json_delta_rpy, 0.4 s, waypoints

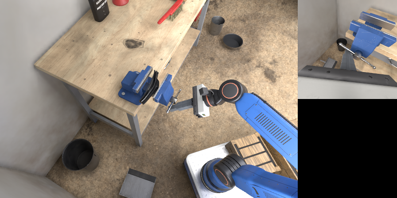R 533 -380 35, 73 -28 -62, -36 -93 0, 0. Camera 723 -45 825, -12 -46 -88, -96 29 -3

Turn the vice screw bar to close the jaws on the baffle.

{"arm": {"position": {"x": -43.1, "y": -46.4, "z": 57.6}, "rotation": {"roll": -0.4, "pitch": -0.4, "yaw": 0.6}}}
